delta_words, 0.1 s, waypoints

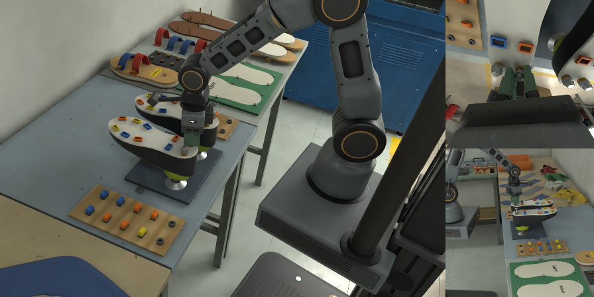R -10 658 800, 0 100 0, -1 0 100, 17. Base. Camera 830, 7 65 76, 99 -10 0

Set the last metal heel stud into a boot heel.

R right 0 open 7 B500500499
